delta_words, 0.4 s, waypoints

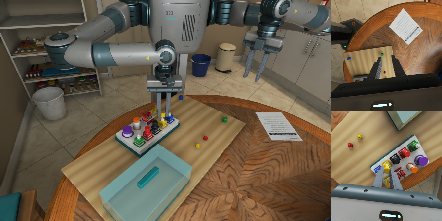R 4 512 642, -1 100 0, -100 0 -8, 20. L 361 372 719, 0 100 0, 76 0 -65, 36. Camera 1382, 2 61 79, 100 -3 0

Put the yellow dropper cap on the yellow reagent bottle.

R left 2 down 5 tipaway 0 close 10 L right 0 tipaway 0
